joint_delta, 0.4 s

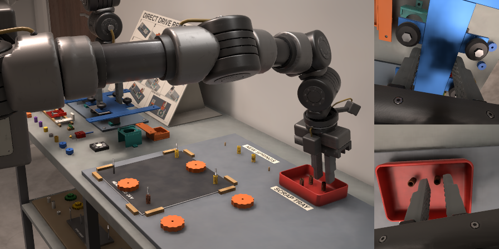R joints 94 8 -119 40 -63 20 112, 733 -206 914, 19 5 -98, 30 -95 1, 20. L joints 118 40 -124 134 -65 6 96, 403 277 975, 0 0 -100, -99 -13 0, 44. Torso joints 739. Camera 15 -1104 1456, 38 86 -36, 91 -41 -1

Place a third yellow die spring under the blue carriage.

R524494524593509466514500 L499501500500500499500490 T501
